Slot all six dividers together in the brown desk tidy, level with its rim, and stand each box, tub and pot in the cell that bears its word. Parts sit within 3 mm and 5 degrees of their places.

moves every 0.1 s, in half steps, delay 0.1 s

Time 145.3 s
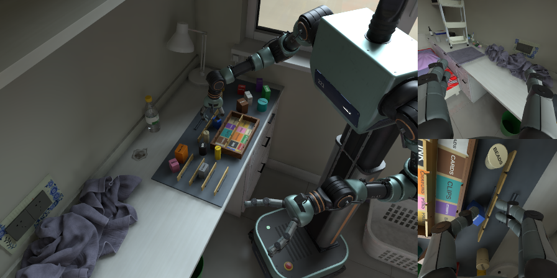C548 R501779533491600501401491513028t500477645i512522646m488522646e579696553 L534703351407519468467500594126t500575645i512426647m488426647e663711390

R481522505500542500500
R488534502
R496524501
R500508500
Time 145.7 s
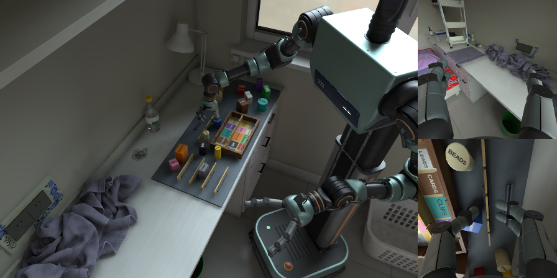C548 R497784534492600504411491544028t500477645i512522646m488522646e576700547 L534703351407519468467500594126t500575645i512426647m488426647e663711390

hold
hold
R503514500t500504500i500496500m500496500
R503530500501500502500m500495500
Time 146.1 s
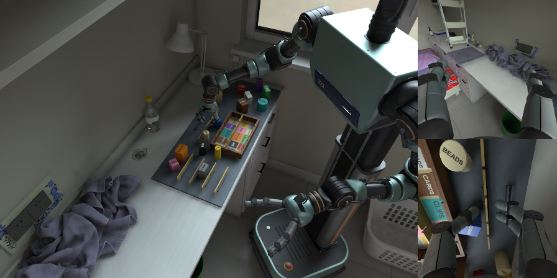C548 R497785535492600504410491543028t500477645i512522646m488522646e575701546 L534703351407519468467500594126t500575645i512426647m488426647e663711390

R503538500t500504500i500496500
R503532500t500504500i500496500m500495500
R502518499t500504500i500496500m500495500
R502504499t500504500i500496500m500495500
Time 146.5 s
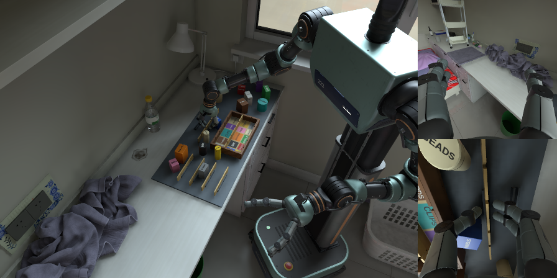C548 R497793535491600504410491543017t500482645i512517646m488516646e575704541 L534703351407519468467500594126t500575645i512426647m488426647e663711390

Rt500504500i500495500m500495500
Rt500504500i500495500m500495500
Rt500504500i500495500m500495500
Rt500504500i500495500m500495500
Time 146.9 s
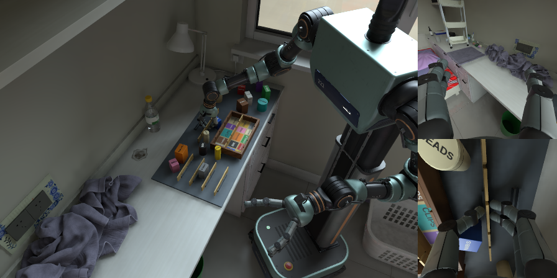C548 R497793535491600504410490543007t500487645i512512646m488511647e575704541 L534703351407519468467500594126t500575645i512426647m488426647e663711390

Rt500504500i500495500m500495500
R503494500t500504500i500495500m500495500
R503480500t500505498i500496498m500495498
R502460499t500517491i500488494m500486493
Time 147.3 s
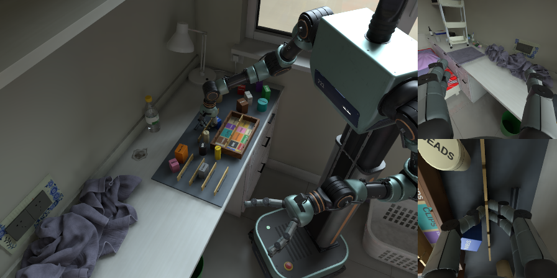C548 R497792535491600504410490543001t500489646i512508647m488507648e575704541 L534703351407519468467500594126t500575645i512426647m488426647e663711390

R502434499t500528482i500480488m500478487
R506416498t500530480i500477487m500476485
R521414490i500477487m500475486
R541426481
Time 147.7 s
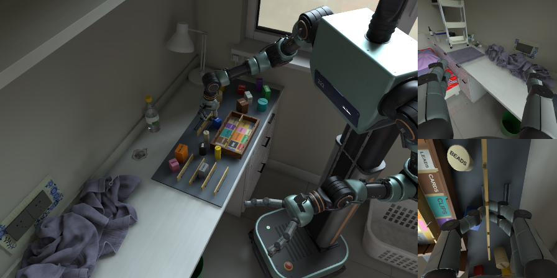C548 R497778534491599504410490543000t500492644i512506646m488506646e576699549 L534703351407519468467500594126t500575645i512426647m488426647e663711390

R571452467
R595478454
R607492450
R607496450
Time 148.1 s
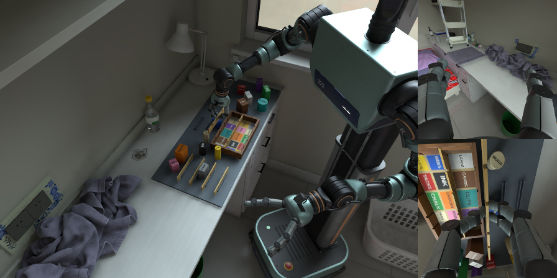C548 R513770527491600504410490543000t500492644i512506646m488506646e584690559 L534703351407519468467500594126t500575645i512426647m488426647e663711390

R608498449
R604504450
R582520460
R559538471
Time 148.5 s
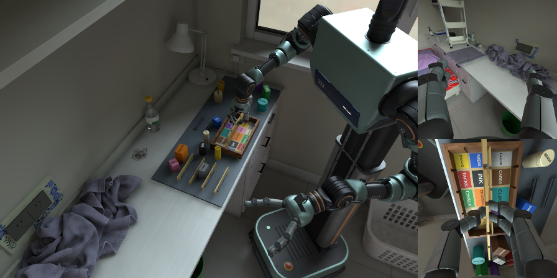C548 R535771516491599504410490543000t500492644i512506646m488506646e599689560 L534703351407519467467500594126t500575645i512426647m488426647e663711390

R530548486
R509548495
R499530498
hold
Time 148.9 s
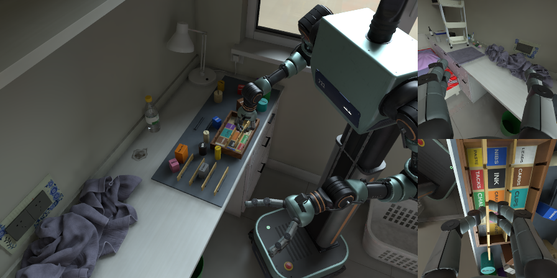C548 R540780514491600504410490544000t500492644i512506646m488506646e610696550 L535703350407519467467500594126t500575645i512426647m488426647e663711390

hold
hold
R503498500
hold
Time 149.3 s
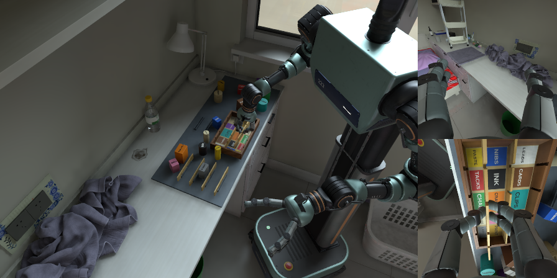C548 R540781514491600504410490543000t500492644i512506646m488506646e610697549 L534703351407519468467500594126t500575645i512426647m488426647e663711390

hold
hold
R497502500
R496504501502498499500
R494506502
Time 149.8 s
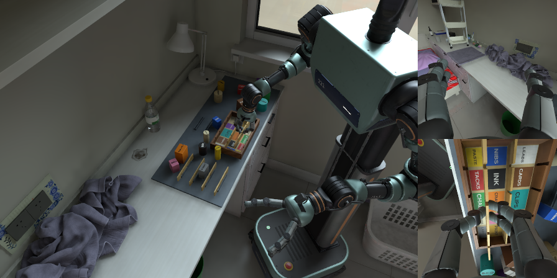C548 R540781514491600504410490543000t500492644i512506646m488506646e610697549 L535703351407519468467500594126t500575645i512426647m488426647e663711390

R497506503503498500500
R498502501503498500500
hold
hold
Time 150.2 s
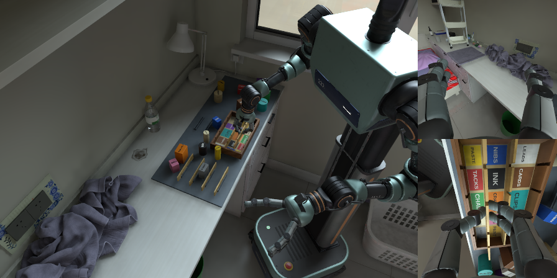C548 R539782514492600506410490542000t500492644i512506646m488506646e610699547 L534703351407519468467500594126t500575645i512426647m488426647e663711390

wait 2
R499502498
R499506498
R500508500
R503508500
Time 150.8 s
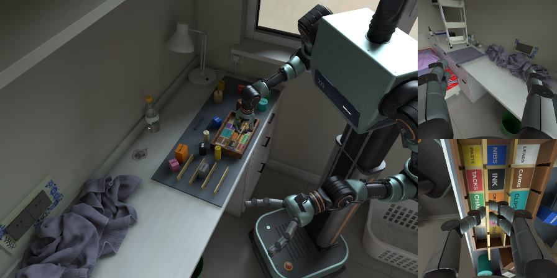C548 R539783514492599506410490542000t500492644i512506646m488506646e610699547 L534703351407519468467500594126t500575645i512426647m488426647e663711390

R503512500498500501500
R501512502494500502500
R503508503
hold
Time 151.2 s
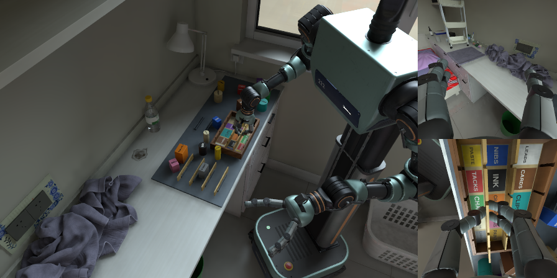C548 R539785514491600504410490542000t500492644i512506646m488506646e610699546 L535703350407519468467500594126t500575645i512426647m488426647e663711390

R501502502
hold
R501504502t500528482m500475485
R501514502497500503500
R501524502
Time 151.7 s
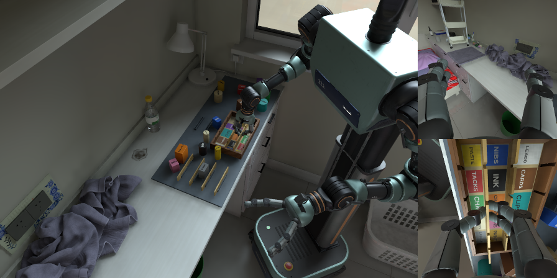C548 R539786514491600503410490542000t500492644i512506646m488506646e610699547 L535703350407519468467500594126t500575645i512426647m488426647e663711390

R503528503496500501500
R503528503
R501524502
R501520502
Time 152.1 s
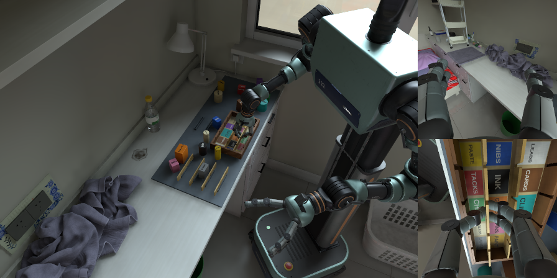C548 R539790514490599501410490542000t500492644i512507646m488506646e610700545 L535703350407519468467500594126t500575645i512426647m488426647e663711390

R501512502
hold
R501506502
R501502502
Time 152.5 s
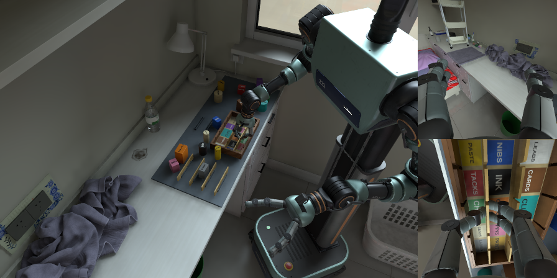C548 R539792514489599501410490542000t500492644i512507646m488506646e610701544 L535703350407519468467500594126t500575645i512426647m488426647e663711390

R501502502
hold
hold
R501500502t500521488i500482491m500480490
Rt500508496i500493497m500493497
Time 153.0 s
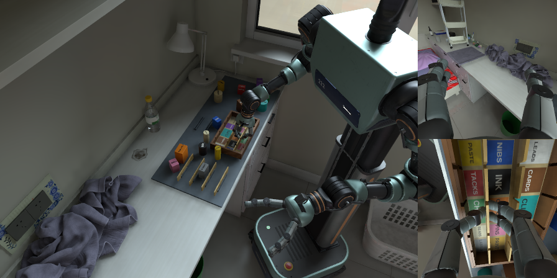C548 R539791514490599501410490542000t500492644i512507646m488506646e610701544 L535703350407519468467500594126t500575645i512426647m488426647e663711390

R501500502t500499500i500501500m500501500
R501498502t500498500i500502500m500502500
Rt500497500i500503500m500503500
R502494499t500497500i500504500m500504500
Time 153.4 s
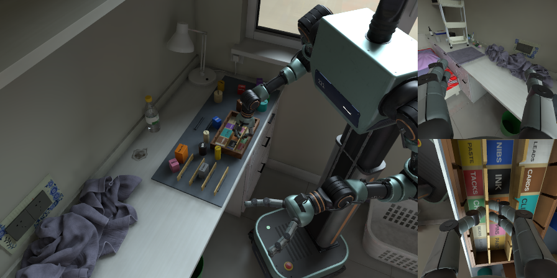C548 R539791515490599501410490542002t500489644i512509646m488508646e610701544 L535703350407519468467500594126t500575645i512426647m488426647e663711390

R502484499t500487500i500513500m500514500
R502470499500498500500t500483501i500518500m500518500
R499452493500492500500t500486501
R495438481500484500500m500509500
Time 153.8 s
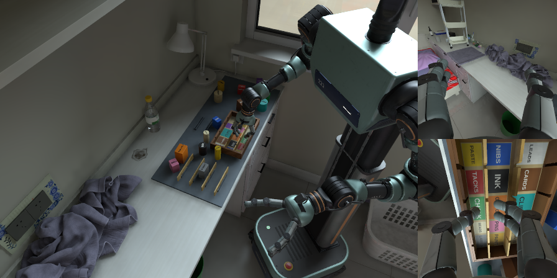C548 R539787515490599501409490541029t500476645i512522646m488522646e610699547 L534703351407519468467500594126t500575645i512426647m488426647e663711390

R489430462502468499500
R484428443503452500500
R480428433503446500500
R482428432502446499500
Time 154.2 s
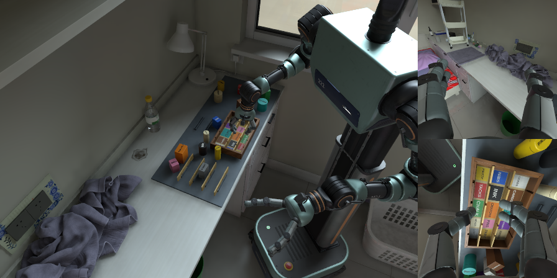C548 R536773506490599499402490516039t500471646i512528646m488528646e608698548 L534703351407519467467500594126t500575645i512426647m488426647e663711390

R480428433502444499500
R481432437503446500500
R486446449503456500500
R491458461502468499500
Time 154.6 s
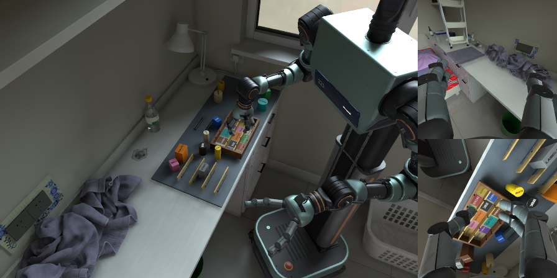C548 R532758492491600497403490477039t500471646i512528646m488528646e606707536 L534703351407519467467500594126t500575645i512426647m488426647e663711390

R496478480502484499500
R498490494500494500500
hold
R501500502
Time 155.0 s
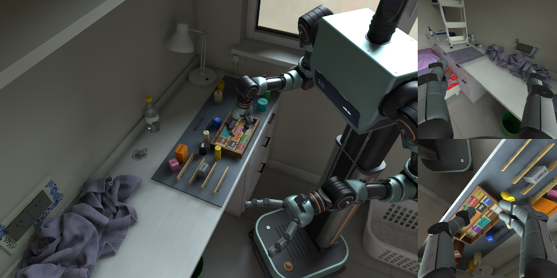C548 R531754488491600497406491467039t500471646i512528646m488528646e604711528 L534703350407519468467500594126t500575645i512426647m488426647e663711390

B500501500
B502504496
B506510490
B511518482
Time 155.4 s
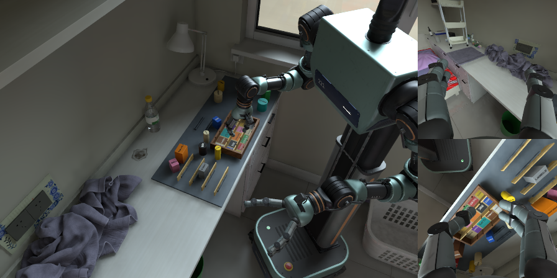C548 R531754489491600497406491467039t500471646i512528646m488528646e605711528 L534703351407519468468500595126t500575645i512426647m488426647e663711389

B515525474
B519532466
B523538460
B527544454
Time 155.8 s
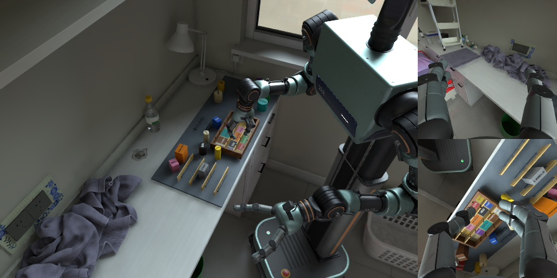C548 R532754483491600497404491475039t500471646i512528646m488528646e608711518 L523703346405519476475500597126t500575645i512426647m488426647e656711376

B530548450
B533553444
B536556440
B538559437
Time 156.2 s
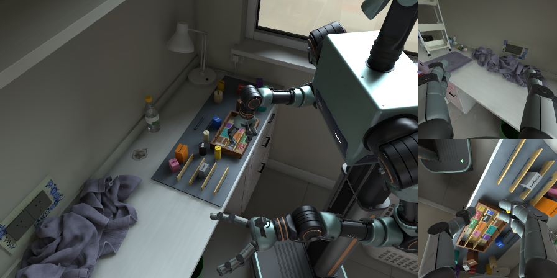C548 R533754474491600499401491490039t500471646i512528646m488528646e612711497 L503703339402519491491500600126t500575645i512426647m488426647e640711350

B539560436
B540561434
B539560435
B539561435
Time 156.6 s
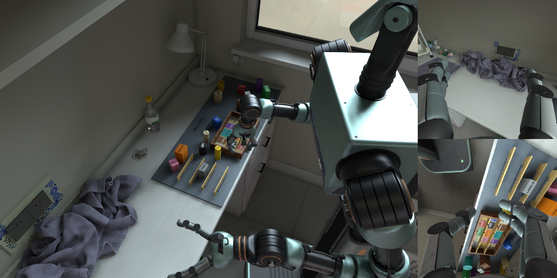C548 R531754461491600501401491509039t500471646i512528646m488528646e614711471 L476703334402519509509500600126t500575645i512426647m488426647e613711320

B537559437
B535555442
B533552445
B530548449
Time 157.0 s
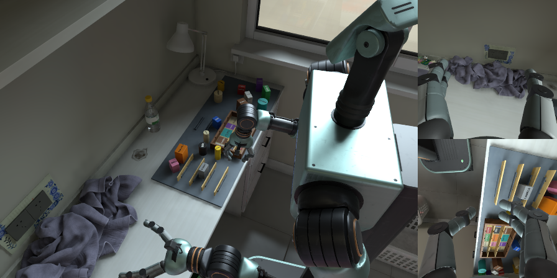C548 R527754450491600503404491527039t500471646i512528646m488528646e611711444 L450703335406519527527500596126t500575645i512426647m488426647e582711297

B527543454
B523537460
B519531467
B514524475
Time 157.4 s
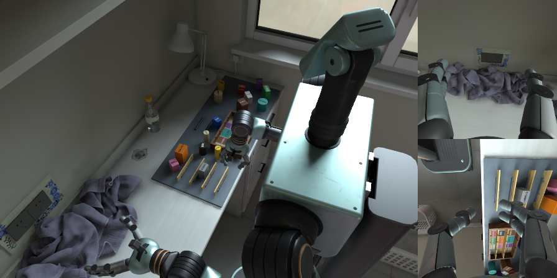C548 R523754443492600504408491539039t500471646i512528646m488528646e605711425 L432703339410519539540500592126t500575645i512426647m488426647e556711283

B510518481
B506511489
hold
hold
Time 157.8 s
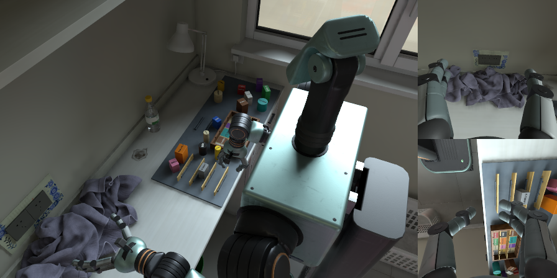C548 R521754441492600504410491544039t500471646i512528646m488528646e602711417 L425703341412519543544500590126t500575645i512426647m488426647e545711278

hold
hold
hold
hold
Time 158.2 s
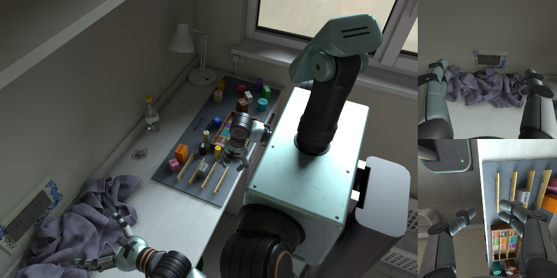C548 R522754441492600504410491543039t500471646i512528646m488528646e601711417 L426703342412519543544500590126t500575645i512426647m488426647e544711278

hold
hold
hold
hold
